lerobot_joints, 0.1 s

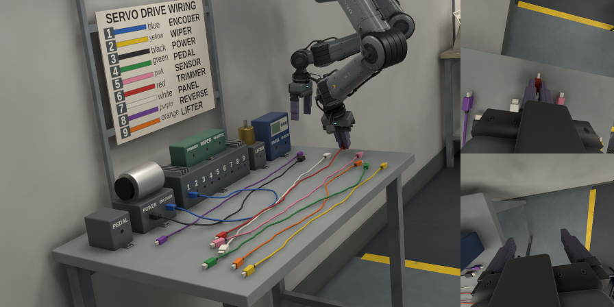R joints -39 4 -6 121 11 -76 14, 221 -238 907, 9 -2 -100, -29 -96 -1, 94. L joints -34 23 -40 108 -26 -53 -40, 36 17 856, -13 -40 -91, -95 31 0, 11. Torso joints 638. Base. Camera -197 2014 1411, 29 -92 -27, -96 -27 -11
{"right_j1.pos": -39.0, "right_j2.pos": 4.0, "right_j3.pos": -6.3, "right_j4.pos": 120.8, "right_j5.pos": 10.9, "right_j6.pos": -76.3, "right_j7.pos": 13.7, "right_grip.pos": 100, "left_j1.pos": -34.3, "left_j2.pos": 23.2, "left_j3.pos": -40.5, "left_j4.pos": 107.7, "left_j5.pos": -26.0, "left_j6.pos": -53.0, "left_j7.pos": -40.4, "left_grip.pos": 11, "t1.pos": 638.0, "forward.pos": 0.0, "left.pos": 0.0, "turn_left.pos": 0.0}

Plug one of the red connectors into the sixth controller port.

{"right_j1.pos": -39.0, "right_j2.pos": 4.0, "right_j3.pos": -6.4, "right_j4.pos": 120.8, "right_j5.pos": 11.0, "right_j6.pos": -76.3, "right_j7.pos": 13.8, "right_grip.pos": 100, "left_j1.pos": -37.5, "left_j2.pos": 24.7, "left_j3.pos": -36.9, "left_j4.pos": 112.0, "left_j5.pos": -25.5, "left_j6.pos": -52.3, "left_j7.pos": -36.3, "left_grip.pos": 0, "t1.pos": 638.0, "forward.pos": 0.0, "left.pos": 0.0, "turn_left.pos": 0.0}
